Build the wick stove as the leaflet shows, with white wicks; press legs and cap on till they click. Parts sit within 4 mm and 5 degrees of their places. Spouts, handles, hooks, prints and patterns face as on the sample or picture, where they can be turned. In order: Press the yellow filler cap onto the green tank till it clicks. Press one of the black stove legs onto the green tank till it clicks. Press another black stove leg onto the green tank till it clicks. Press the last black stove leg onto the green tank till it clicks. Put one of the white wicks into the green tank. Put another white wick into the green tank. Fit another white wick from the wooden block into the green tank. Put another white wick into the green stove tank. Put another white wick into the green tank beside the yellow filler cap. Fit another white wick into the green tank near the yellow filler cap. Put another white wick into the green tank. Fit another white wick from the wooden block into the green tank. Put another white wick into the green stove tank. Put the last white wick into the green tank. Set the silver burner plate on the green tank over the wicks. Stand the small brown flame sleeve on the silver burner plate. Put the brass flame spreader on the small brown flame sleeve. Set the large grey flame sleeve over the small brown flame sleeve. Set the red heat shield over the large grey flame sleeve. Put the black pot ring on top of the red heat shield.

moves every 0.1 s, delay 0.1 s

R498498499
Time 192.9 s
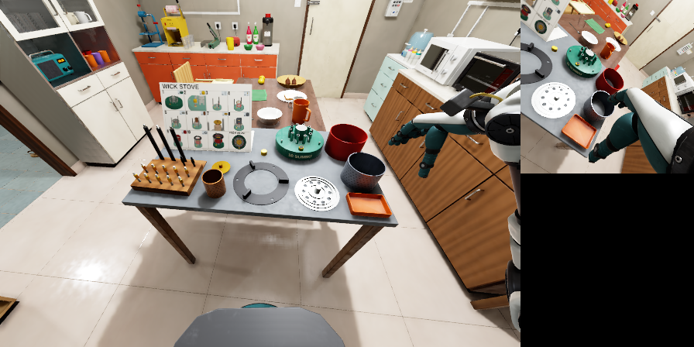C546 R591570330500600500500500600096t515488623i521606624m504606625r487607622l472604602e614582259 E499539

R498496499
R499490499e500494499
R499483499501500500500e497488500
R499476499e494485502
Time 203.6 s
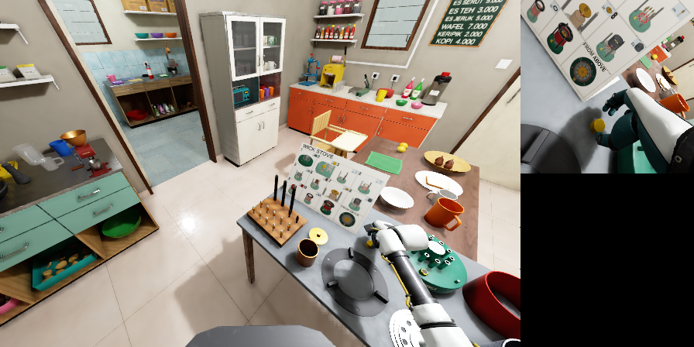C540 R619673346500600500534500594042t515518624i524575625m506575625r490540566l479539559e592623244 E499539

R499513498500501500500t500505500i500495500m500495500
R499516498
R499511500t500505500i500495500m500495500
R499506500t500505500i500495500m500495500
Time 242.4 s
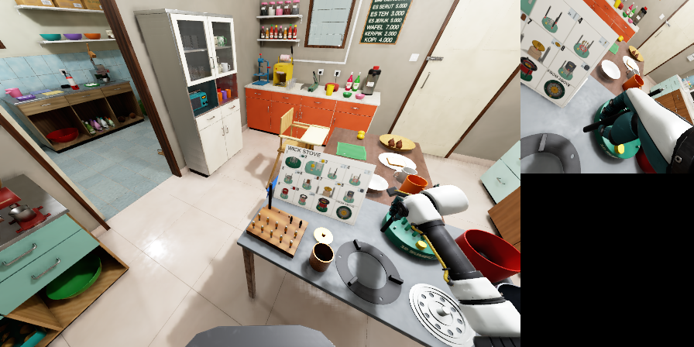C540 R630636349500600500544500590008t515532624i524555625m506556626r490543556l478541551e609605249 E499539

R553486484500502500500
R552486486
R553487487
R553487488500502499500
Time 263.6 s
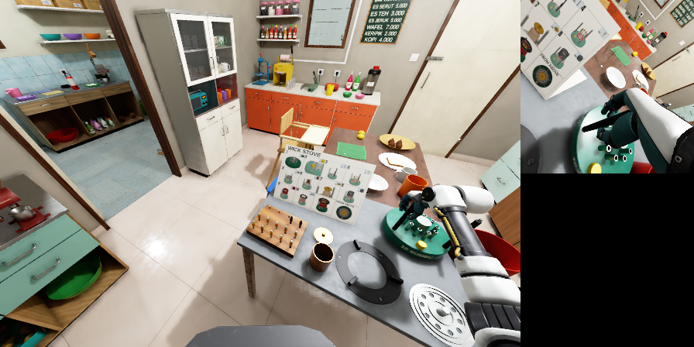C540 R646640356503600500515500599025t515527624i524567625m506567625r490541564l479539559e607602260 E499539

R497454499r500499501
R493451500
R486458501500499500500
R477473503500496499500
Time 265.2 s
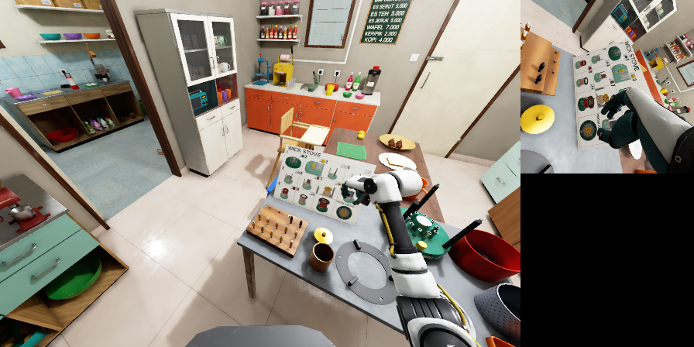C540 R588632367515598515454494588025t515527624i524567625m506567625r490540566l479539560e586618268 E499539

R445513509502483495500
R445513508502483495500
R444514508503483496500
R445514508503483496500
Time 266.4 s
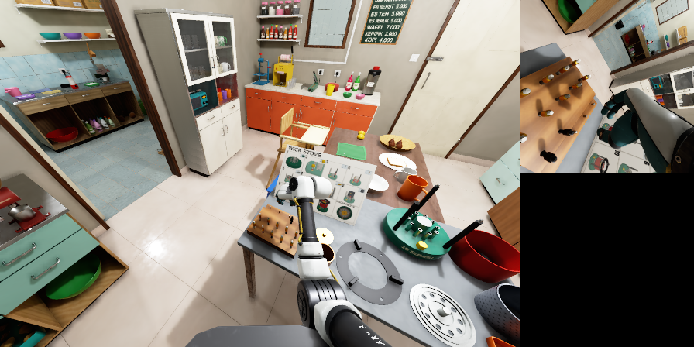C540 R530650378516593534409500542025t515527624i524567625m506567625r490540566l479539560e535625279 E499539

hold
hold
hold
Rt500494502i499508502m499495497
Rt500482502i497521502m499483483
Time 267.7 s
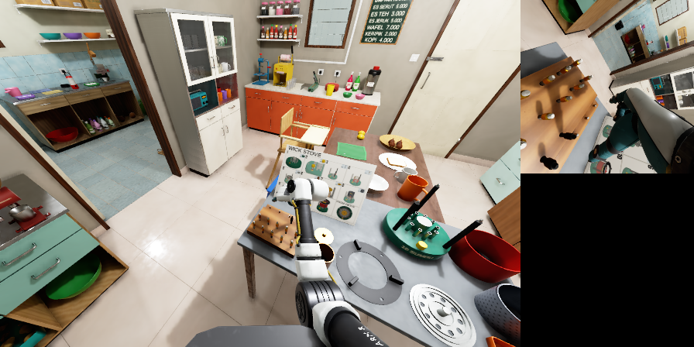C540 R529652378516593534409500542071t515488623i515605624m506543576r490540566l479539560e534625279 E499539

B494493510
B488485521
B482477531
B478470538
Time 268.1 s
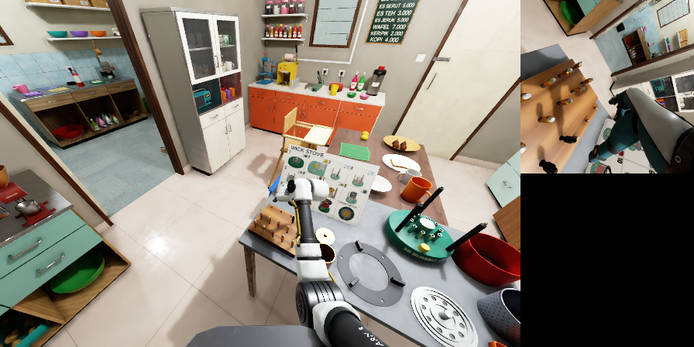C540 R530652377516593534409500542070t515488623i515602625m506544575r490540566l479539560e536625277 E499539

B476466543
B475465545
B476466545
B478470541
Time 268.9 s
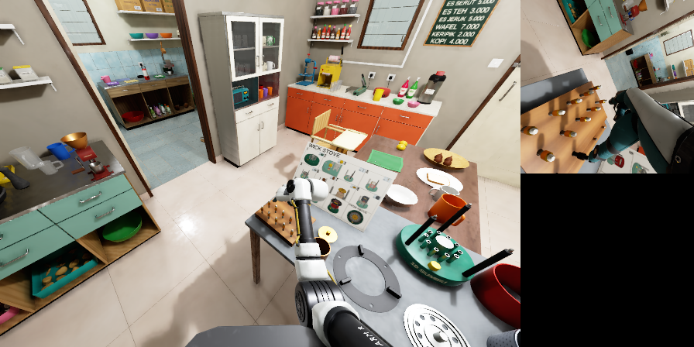C540 R528652378515593534409500542070t515488623i515602625m506544575r490540566l479539560e533625280 E499539

hold
hold
hold
hold
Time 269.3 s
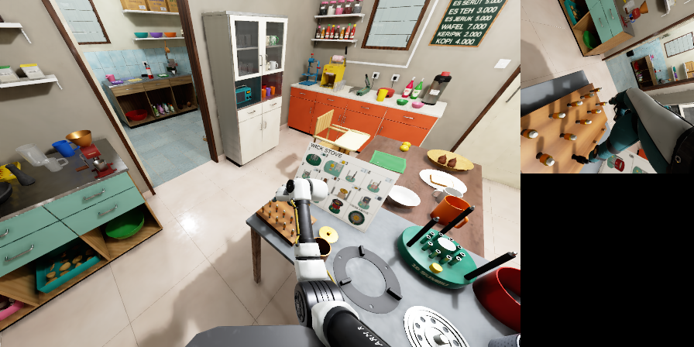C540 R528652378516593534409500542070t515488623i515602625m506544575r490540566l479539560e534625278 E499539

hold
hold
hold
hold
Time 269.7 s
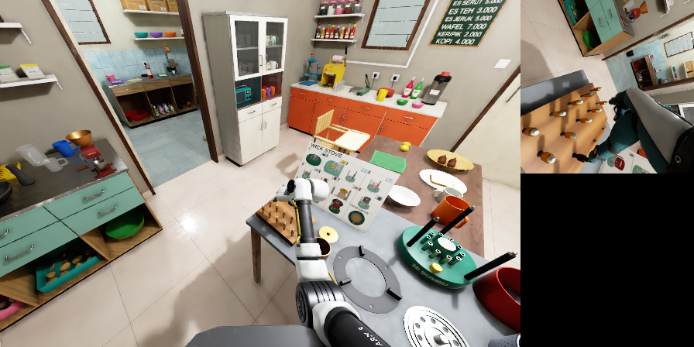C540 R529652378516593534409500542070t515488623i515602625m506544575r490540566l479539560e534625279 E499539

hold
hold
hold
R499503498t500508502i500496501
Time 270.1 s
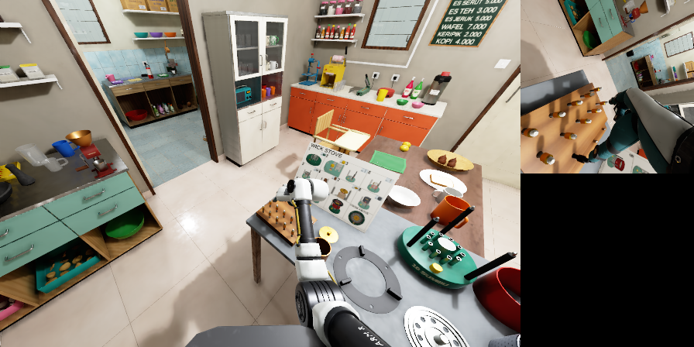C540 R529652378516593534409500542070t515488623i515602625m506544575r490540566l479539560e534625279 E499539

R498509498t500517502i500488501
R497511498t500516501
R497509499500499500500t500512500i500494499
R498505499t500510500i500494499
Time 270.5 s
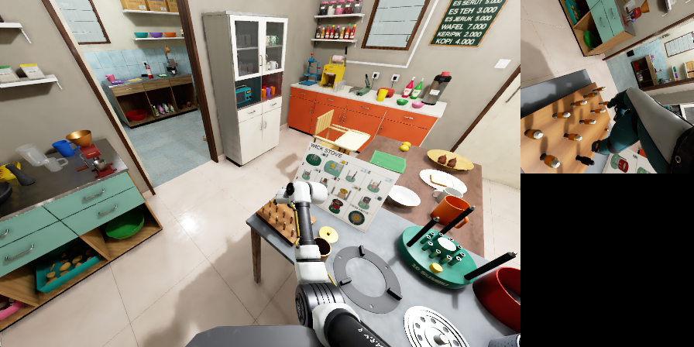C540 R528656378516593534409500542049t515503625i515590626m506544575r490540566l479539560e534625278 E499539

Rt500513500i500491499
Rt500512500i500490500
Rt500510500i500488500
Rt500509500i500488500
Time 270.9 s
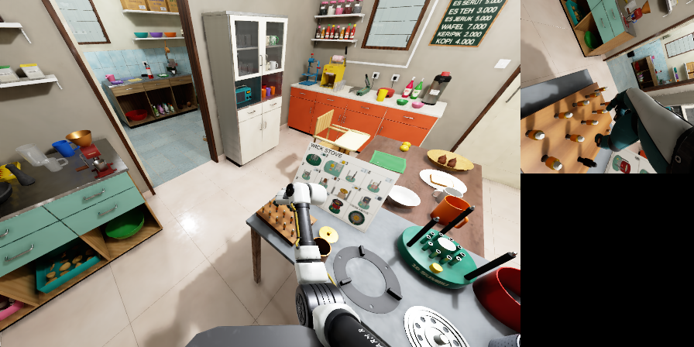C540 R528657378515593534409500541031t515517625i515581625m506544575r490540566l479539560e534626277 E499539

Rt500508500i500488500
Rt500502500i500498500
Rt500504499i500494499m500500499r500500499l500500499
R500499500t500504500i499496500m501500500r500500501l501500500
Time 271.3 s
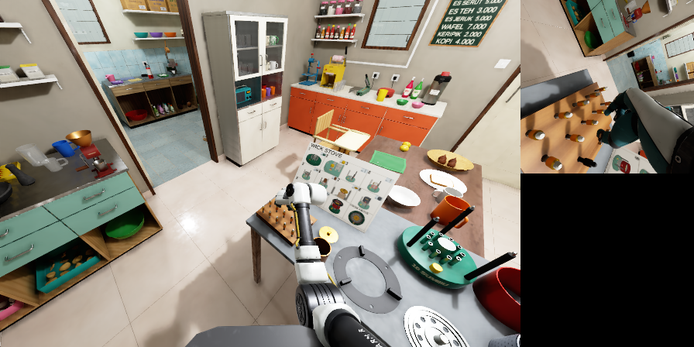C540 R528657378515593534409500541018t515524625i516570626m506544574r490540566l479539560e534626277 E499539

Rt500503499i500496499m500500499r500501500
Rt501507499i501493499m500500498r500501499l500501499
R499498499t500501500i500498500m499500500r499500500l500501500
Rt500505499i500495499m500500499r500500499l500500499
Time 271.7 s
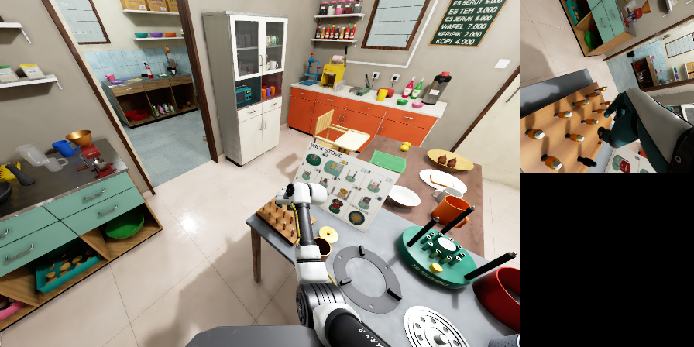C540 R528657378515593534409500541009t515529624i516563625m506544573r490541565l479539559e534625278 E499539

R499503498t500499500i500501500m500500502r500500501l500500501
R498512498t500498501i500502501
R498518498t500501501i500499501r500500501
R499517498t500503501
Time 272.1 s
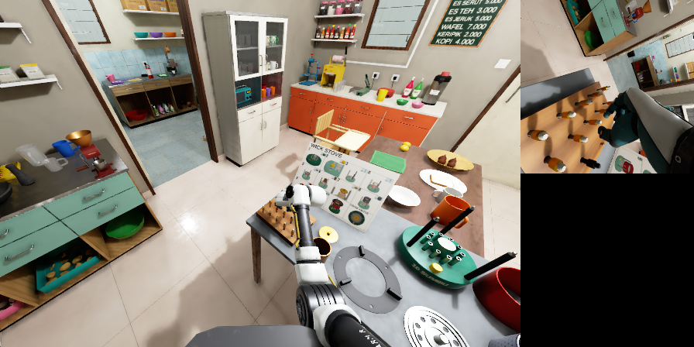C540 R528661378515593534409500541010t515529624i516564625m506544574r490541566l478539560e534626277 E499539

R499512498t500505500i500495500
R499505499t500506500i500495500
Rt499505500i500495500
Rt500505500i501494500
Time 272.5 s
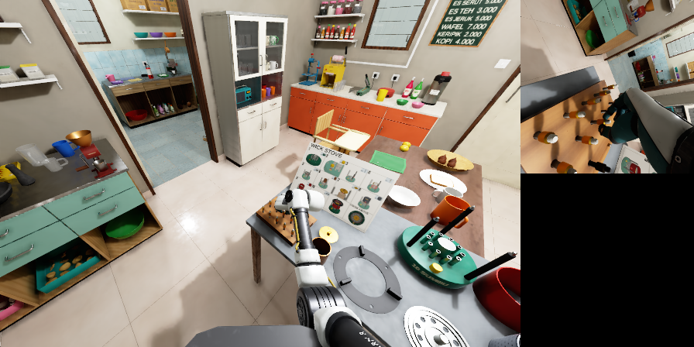C540 R528665377515593534409500541002t515534625i516559626m506544574r490540566l478539560e534627276 E499539

Rt500503499i500496499m500500499
Rt501508497i501492497m500500497r500500498l501500498
Rt502512495i502489495r500500497
Rm500500497l501500497
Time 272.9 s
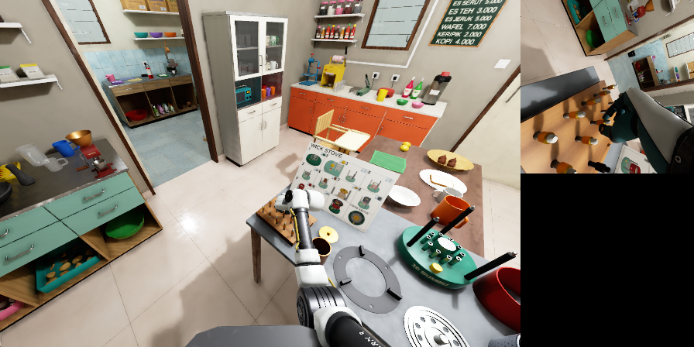C540 R528665377515593534409500541001t515535625i516557626m506544573r490540565l479539559e534626276 E499539

Rt502513496i502488496m500500497r500500497
R499496499m500500497r500500497l500500497
R499487499500501500500m500500497r500500497
R500476499500502500500
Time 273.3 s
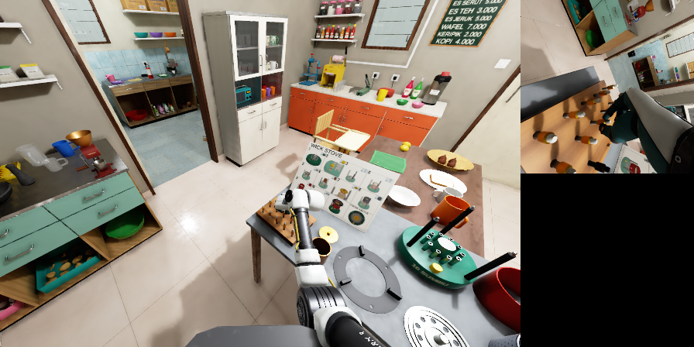C540 R528665377515593534409500541000t515536624i516557626m506544569r490540561l479540556e534626276 E499539

R504465499m500500497r500500497l500501498
R509458498500502499500
R519460498500503499500
R529467497500504500500m500500497r500501498l500501498
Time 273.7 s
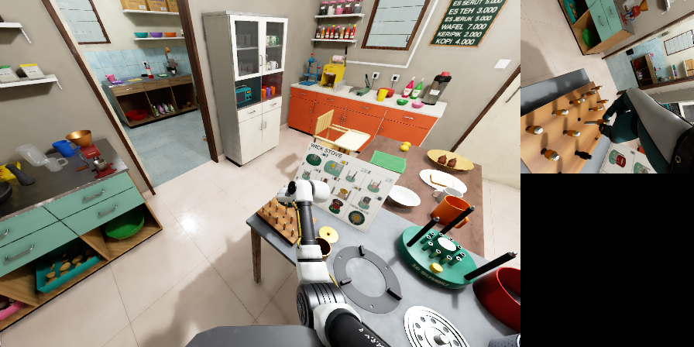C540 R531651377517593534410500544000t515536624i516557626m506544566r490540559l479540553e535625278 E499539

R539477496500507500500
R545484496500511500500
R549489496500512500500m500501498r499501499l500501499
R551489496500510500500
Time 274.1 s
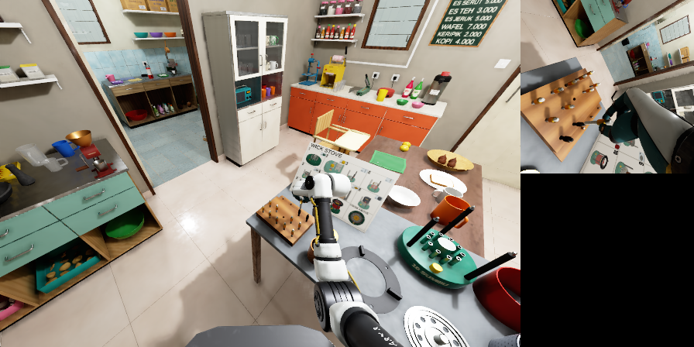C540 R548642376520593532416500554000t515536624i516557626m507544564r490541557l478541552e545626278 E499539

R553490495500509500500
R554489495501509500500r500502499
R553490494500509500500
R553489494500509499500
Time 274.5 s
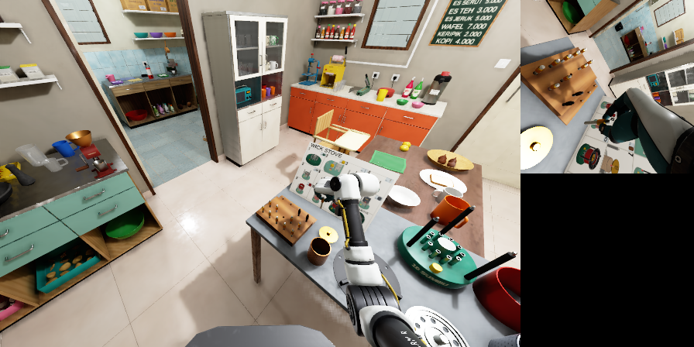C540 R570639374524593529424500565001t515536624i516557626m507545563r490543556l478542551e563625276 E499539

R553490493500509499500
R552490492500509500500
R553489490500509500500
R553489489501509500500
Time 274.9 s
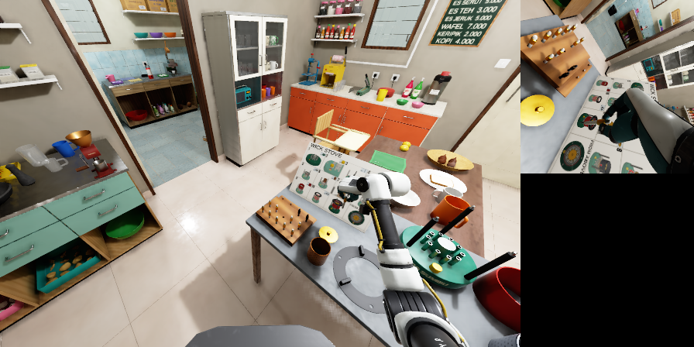C540 R592635371528593525433500574001t515536624i516557626m507545563r490543556l478542551e581620271 E499539

R553489488501509499500
R552489487500509499500
R552489486500509500500
R552489485500509500500
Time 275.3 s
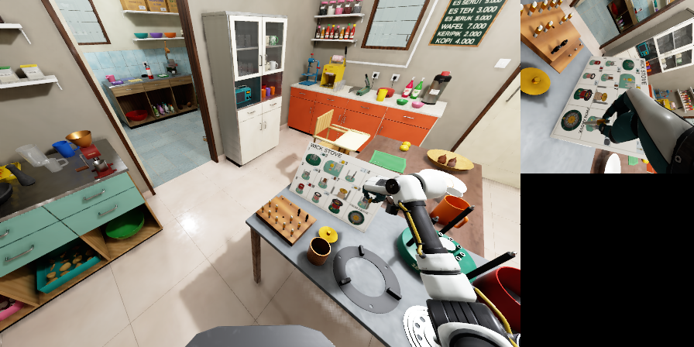C540 R614631366531592522443500582001t515536624i516557626m507545563r490543556l478542551e597612264 E499539

R551489484500509500500
R550489483500509499500
R551489482501509499500
R551490481501509500500
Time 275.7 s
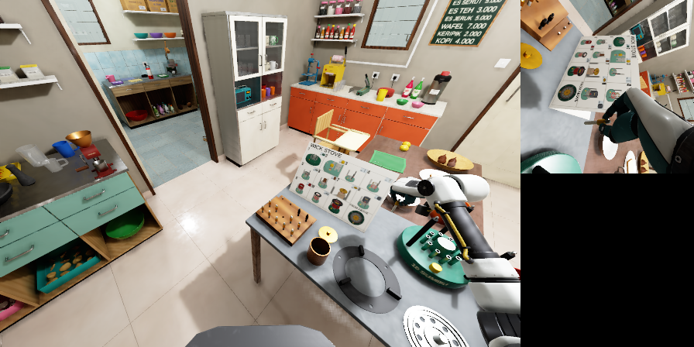C540 R636628359534592518454500589001t515536624i516557626m507545563r490543556l478542551e609601257 E499539

R551489480500509500500
R549490480500509500500
R548490481500511499500
R545493482500512499500
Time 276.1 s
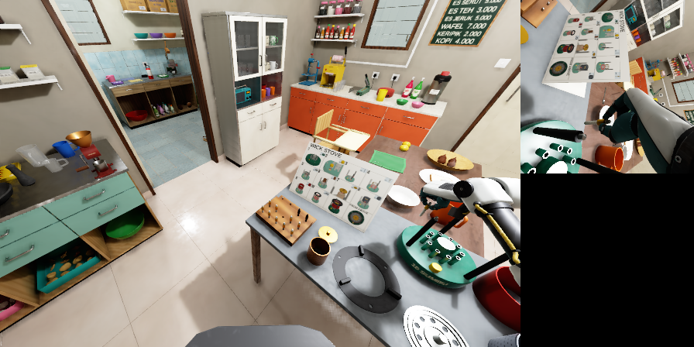C540 R657624351536592513466499594001t515536624i516557626m507545563r490543556l478542551e617590251 E499539

R541500483500511499500
R538508485500508500500
R530522488500505500500
R520532491500503499500
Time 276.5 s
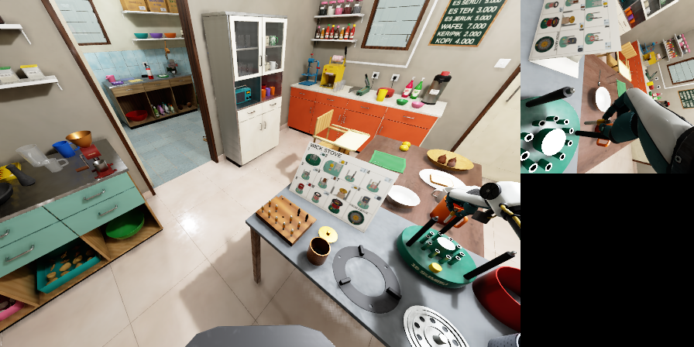C540 R674626345537593508479499598001t515536624i516557626m507545563r490543556l478542551e618586251 E499539

R510533495500502499500
R503525497
R498513499
hold
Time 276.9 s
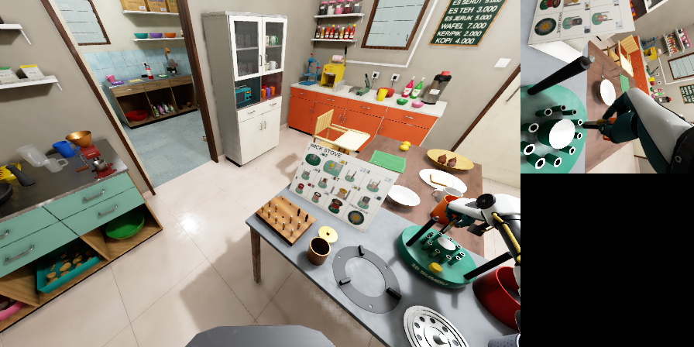C540 R679639343537592508482499598001t515536624i516557626m507545563r490543556l478542551e615591255 E499539

hold
Rt503512496
hold
hold
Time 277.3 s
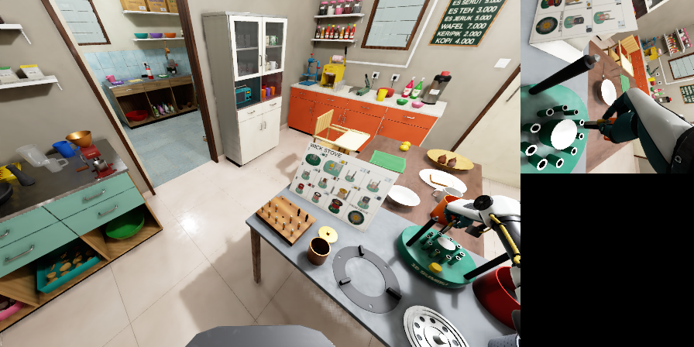C540 R679639343538592508481499598001t515536624i516557626m507545563r490543556l478542551e615592255 E499539

hold
hold
R498497498
hold
hold
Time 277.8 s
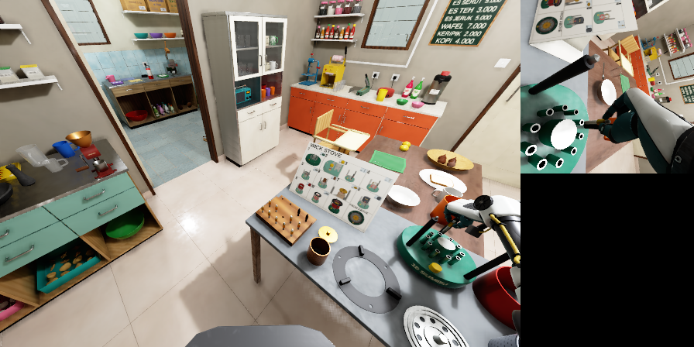C540 R679639343538592508481500598001t516536624i516557626m507545563r490543556l478542551e615592255 E499539

hold
R498502498502500500500
R497506497504500500500
R497508496
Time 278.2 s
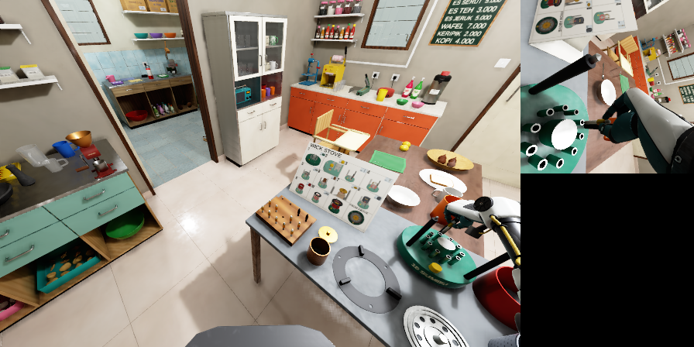C540 R678640343538592509481498598001t516536624i516557626m507545563r490543556l478542551e615592254 E499539

R498506497
R498503499
hold
hold
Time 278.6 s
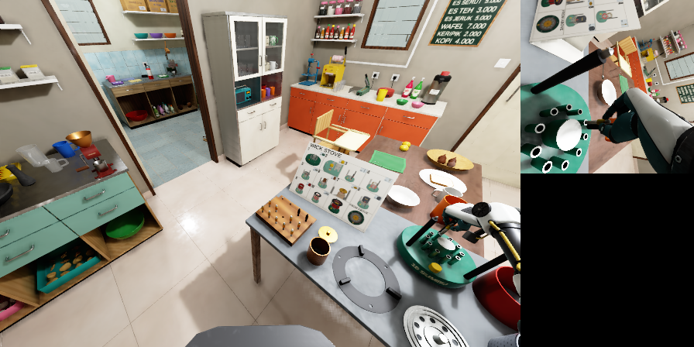C540 R678643343538592511481496598000t516536624i516557626m507545563r490543556l478542551e615592253 E499539

hold
R498506499
R498513499
R498520499
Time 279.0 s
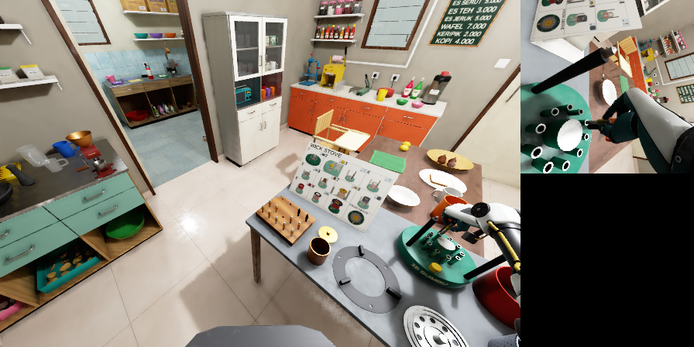C540 R678644343538592511481496598000t516536624i516557626m507545563r490543556l478542551e615593253 E499539

R498523499
R498523499
R498519499
R498511499
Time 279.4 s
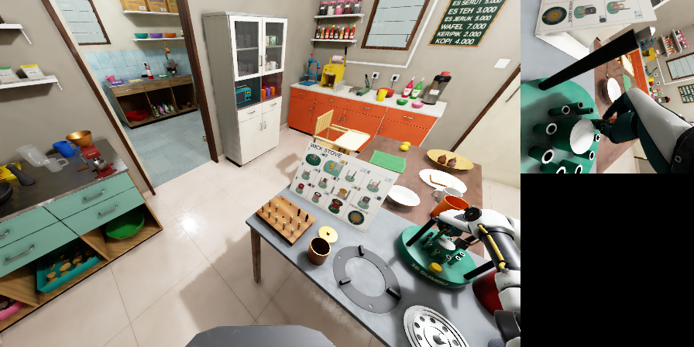C540 R679653343538592511481496598000t515536624i516557626m507545563r490543556l478542551e612596256 E499539

Rt502509497i502491497
R498502498t501503499i501497499
R498498499t501499500i500501500
R498498499t500497500i499503500
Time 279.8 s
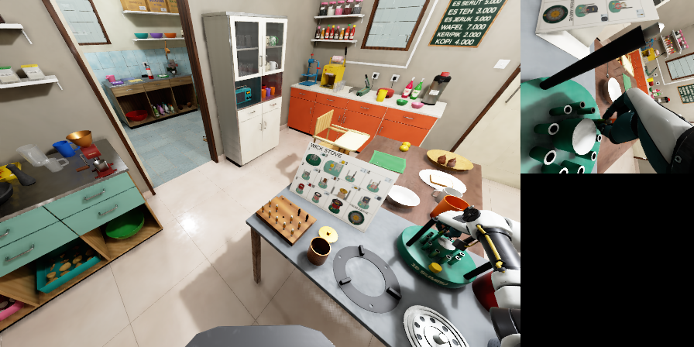C540 R679653343538592511481496598001t515535624i516558626m507545562r490543556l478542551e612597258 E499539

Rt500495500i499505500
Rt500494500i499506499m500499505r500498504l501498503
R497496499t500496501i499505500m500499504l500499503
Rt500498500i499502500m500499508r500498507l500499504
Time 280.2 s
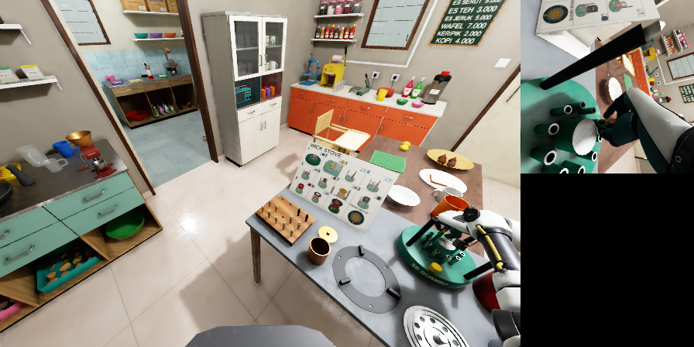C540 R678653343538592511481496598009t515530624i515563625m507544565r490542558l478541552e612597257 E499539

Rm500500505r500500504l500499502
R499491499i500499500r500500504l501497504
R499481499500500501500m500500502r500500502l501498503
R497468499500499501500m500500502r500500502l501500504
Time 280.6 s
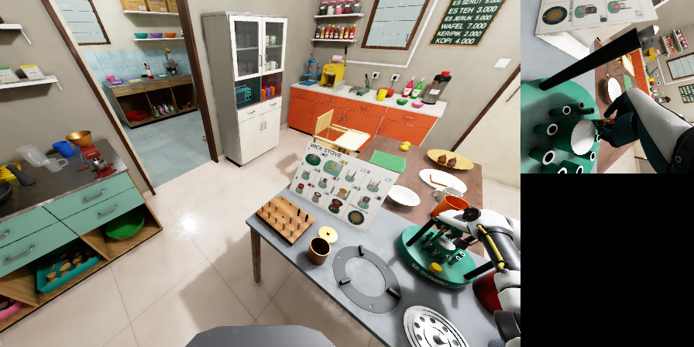C540 R678651343538592511481496598011t515529624i515565626m507544571r490541563l479539557e612596256 E499539

R494458499499498501500r500500502l500500502
R490454501499498500500t500499500i500501500m499500502l500500501
R484454505499498501500r500499501
R474461509499497501500m500500502
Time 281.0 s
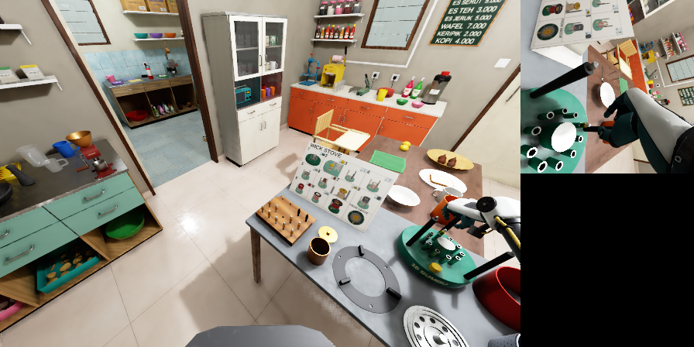C540 R676635343537592511479497598011t515528624i515565626m506544573r490541565l479539559e617590252 E499539

R466469513499496501500m500500501
R458482516498493502500
R453492519497489504500
R449501520496487505500
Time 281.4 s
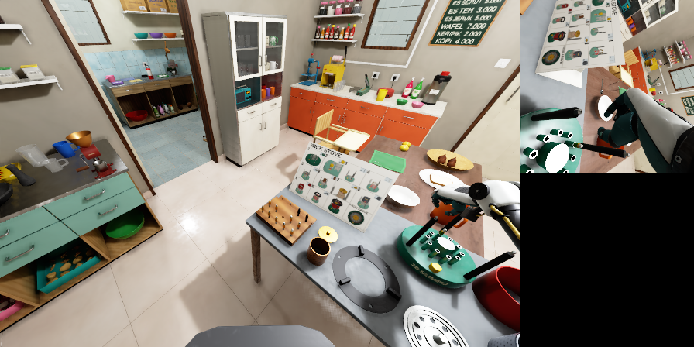C540 R662625350533594511472499596012t515528624i515566626m506544574r490540566l479539559e618587250 E499539

R448506521496489505500
R447509521497491504500
R448509521498492503500
R448509520498492503500
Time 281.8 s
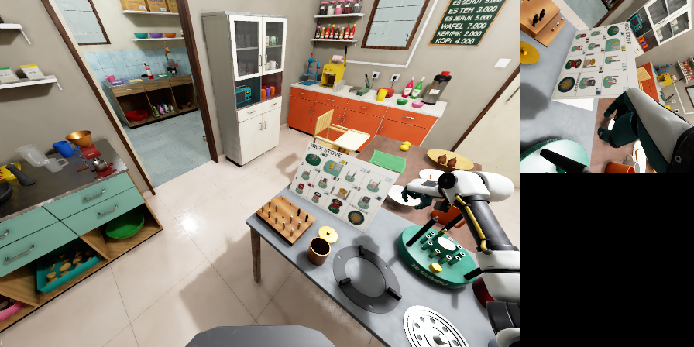C540 R641629358526596511457501590012t515528624i515566626m506544574r490540566l479539559e611596259 E499539

R447509519497492503500
R447509518497492502500
R446509518498492502500
R447509516498493503500
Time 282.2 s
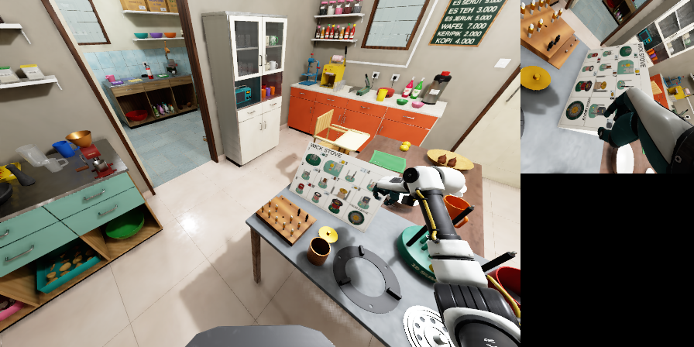C540 R619633367521597510447503585012t515528624i515566626m506544574r490540566l479539559e600605269 E499539

R447510515498493503500
R447509514498492503500
R446510513497492503500
R445509512497492503500
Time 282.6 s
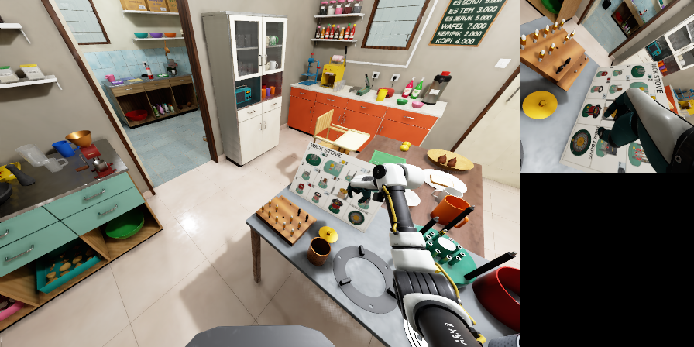C540 R598638373516598509438503579012t515528624i515566626m506544574r490540566l479539559e586611278 E499539

R445509511498492503500
R445509510498492503500
R445510508498492503500
R444509508498493503500
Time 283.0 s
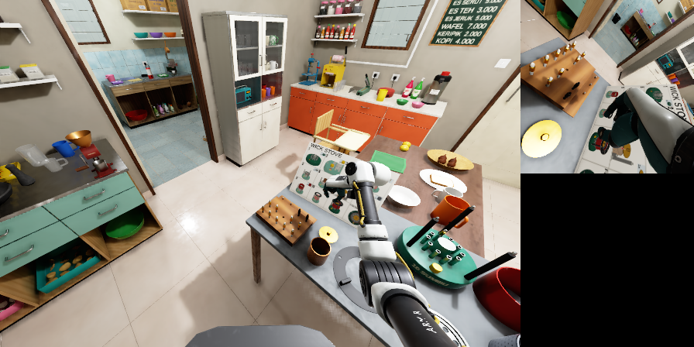C540 R575642378511599507430503571012t515528624i515566626m506544574r490540566l479539559e571614285 E499539

R445509507497493502500
R445509507497492502500
R444509506498492503500
R444510506498492503500
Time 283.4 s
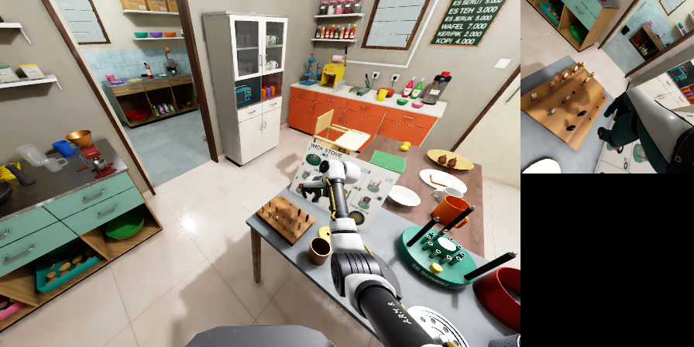C540 R553647382506600504422503563012t515528624i515566626m506544574r490540566l479539559e556614291 E499539

R445509506498492503500
R446509506498492503500
R449508506498492503500
R458510504498494502500
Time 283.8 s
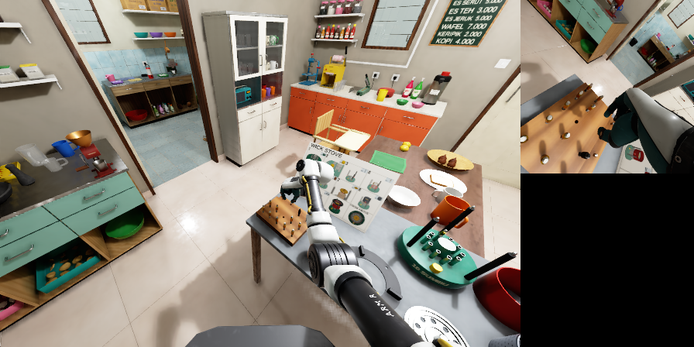C540 R530652385502600501415501553012t515528624i515566626m506544574r490540566l479539559e543611295 E499539

R472513502499497501500
R486513500
R495506500
hold
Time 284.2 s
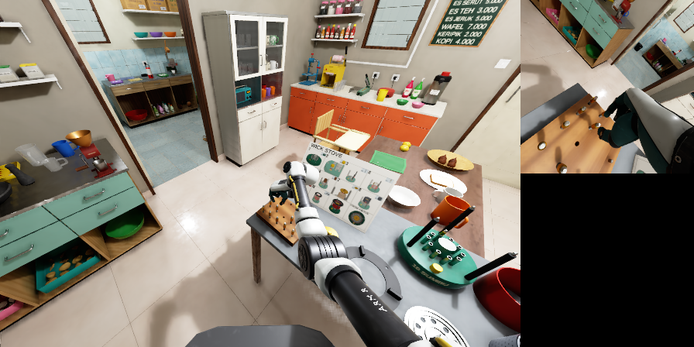C540 R521657386500600499413501549012t515528624i515566626m506544574r490540566l479539559e537607298 E499539

hold
hold
R499508499
R500516499501500500500t500504500i500494500
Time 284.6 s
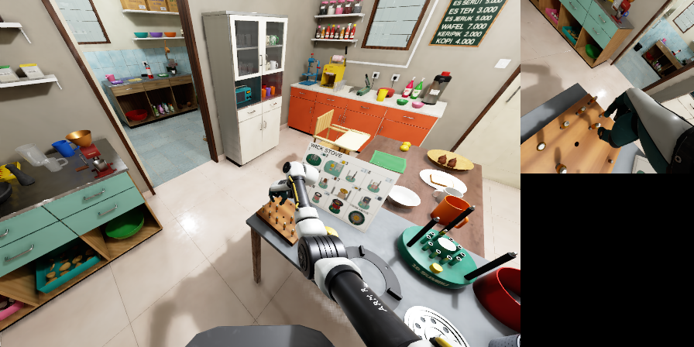C540 R520657386500600500413500550012t515528624i515566626m506544574r490540566l479539559e536607298 E499539

R500518498
R500514499t500504500i500494500
R499508499t500503500i501494500
Rt500503500i501494500
